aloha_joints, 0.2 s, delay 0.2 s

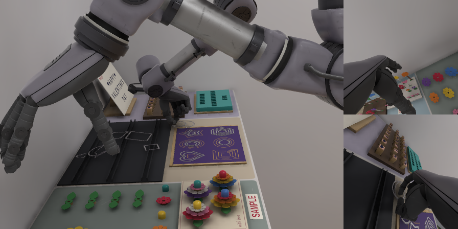R joints -11 28 60 3 -77 117, 157 -601 5, -15 11 -98, -55 -84 -1, 0, tips 16 36 108, 22 57 110, 5 43 75, -11 40 66, -27 38 60. L joints -10 4 132 3 -85 3, 394 281 283, 0 0 -100, -100 0 0, 96, tips 15 12 123, 26 -105 124, 5 -106 125, -16 -106 122, -40 -102 103. Torso joints 742. Base. Camera 315 870 500, -9 -95 -30, -99 12 -7
[-0.176, 0.068, 2.309, 0.046, -1.486, 0.047, 1.00, 0.015, 0.012, 0.123, 0.026, -0.105, 0.124, 0.005, -0.106, 0.125, -0.016, -0.106, 0.122, -0.040, -0.102, 0.103, -0.199, 0.494, 1.053, 0.047, -1.343, 2.039, 0.00, 0.016, 0.036, 0.108, 0.022, 0.057, 0.110, 0.005, 0.043, 0.075, -0.011, 0.040, 0.066, -0.027, 0.038, 0.060, 0.742, 0.000, 0.000, 0.000]

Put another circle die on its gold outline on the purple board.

[-0.176, 0.069, 2.309, 0.047, -1.486, 0.048, 1.00, 0.015, 0.012, 0.123, 0.026, -0.105, 0.124, 0.005, -0.106, 0.125, -0.016, -0.106, 0.122, -0.040, -0.102, 0.103, -0.179, 0.484, 1.011, 0.034, -1.315, 2.037, 0.00, 0.016, 0.036, 0.108, 0.022, 0.057, 0.109, 0.005, 0.043, 0.075, -0.011, 0.040, 0.066, -0.027, 0.038, 0.060, 0.742, 0.000, 0.000, 0.000]
